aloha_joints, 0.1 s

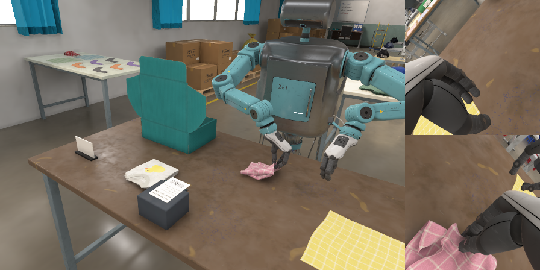R joints 74 7 -82 73 81 -59 -28, 474 78 856, 0 -9 -100, 2 100 -9, 0, tips 15 39 126, 21 51 126, 4 49 126. L joints 67 63 -73 115 48 -58 47, 508 268 903, 0 0 -100, -98 20 0, 31, tips 16 -24 124, 21 -70 125, 4 -69 125. Torso joints 300. Base. Camera 1413 339 1395, -76 -50 -42, -56 83 3
[1.176, 1.107, -1.281, 2.002, 0.831, -1.013, 0.812, 0.32, 0.016, -0.024, 0.124, 0.021, -0.070, 0.125, 0.004, -0.069, 0.125, 1.295, 0.123, -1.438, 1.282, 1.406, -1.027, -0.490, 0.00, 0.015, 0.039, 0.126, 0.021, 0.051, 0.126, 0.004, 0.049, 0.126, 0.300, 0.000, 0.000, 0.000]

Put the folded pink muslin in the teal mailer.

[1.176, 1.107, -1.281, 2.002, 0.831, -1.013, 0.812, 0.32, 0.016, -0.024, 0.124, 0.021, -0.070, 0.125, 0.004, -0.069, 0.125, 1.339, 0.146, -1.428, 1.336, 1.418, -1.095, -0.443, 0.00, 0.016, 0.055, 0.121, 0.020, 0.042, 0.122, 0.005, 0.044, 0.123, 0.300, 0.000, 0.000, 0.000]
